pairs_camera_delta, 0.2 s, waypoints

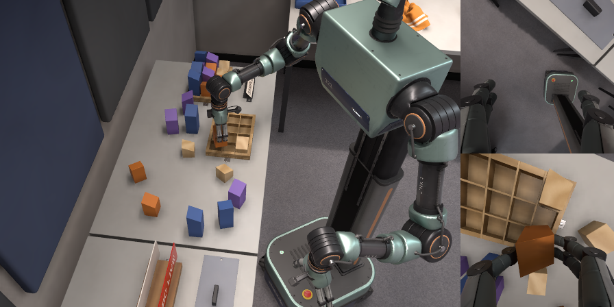R -41 -80 1718, 0 64 77, 22 75 -62, 42, tips 0 -29 145, 12 30 146, -12 30 146. L 218 363 1185, 0 64 77, -43 -69 58, 126, tips 0 75 145, 12 -74 147, -12 -74 147. Base. Camera 1365, 0 -64 -77

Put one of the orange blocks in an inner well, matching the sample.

R: position x=+26 y=-38 z=+31 rotation rx=-0.5 ry=+7.1 rz=+8.4 grip=-15 thumb thumb_x=+0 thumb_y=+26 thumb_z=-9 index index_x=+0 index_y=-21 index_z=-6 middle middle_x=+0 middle_y=-21 middle_z=-6 | L: position x=+0 y=+0 z=+0 rotation rx=-0.1 ry=+0.0 rz=+0.0 | base forward=+0 left=+0 turn_left=+0.0
